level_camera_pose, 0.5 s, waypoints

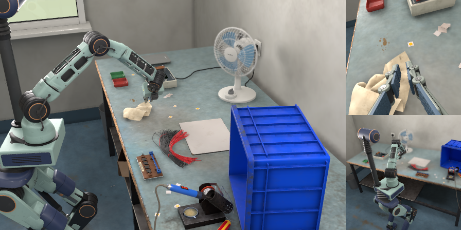R -156 1000 2090, -21 69 69, 96 -1 29, 15. Base. Camera 1831, -1 47 88, 100 3 0
R461750772479569569596499529015 B500500500

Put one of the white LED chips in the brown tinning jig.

R462748779480569569596499528044
